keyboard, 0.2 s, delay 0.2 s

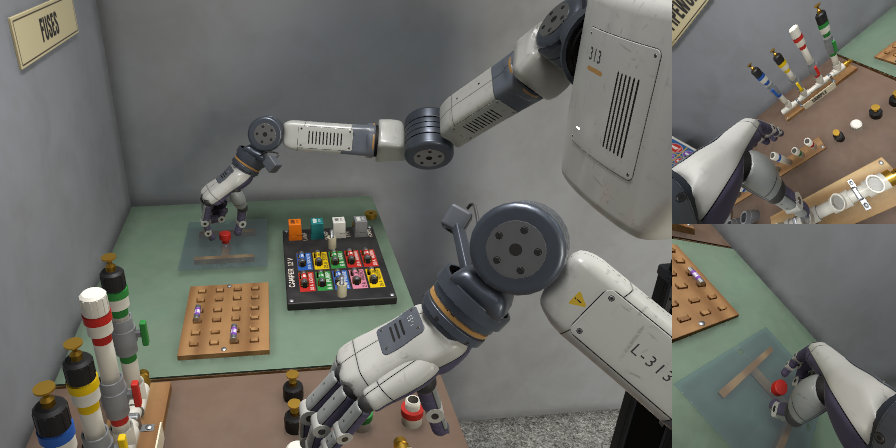R -229 590 1116, 0 100 0, -93 0 -37, 23, tips 15 20 124, 15 74 125, 6 43 74, -10 40 66, -21 39 59. L 38 426 416, 0 100 -1, 99 0 12, 96, tips 15 12 123, 21 -106 124, 4 -106 125, -13 -107 122, -28 -104 102. Base. Camera 629, 0 46 89, 100 0 0

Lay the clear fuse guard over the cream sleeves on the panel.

R> x10 thumb 0 2 0 index 0 -3 0
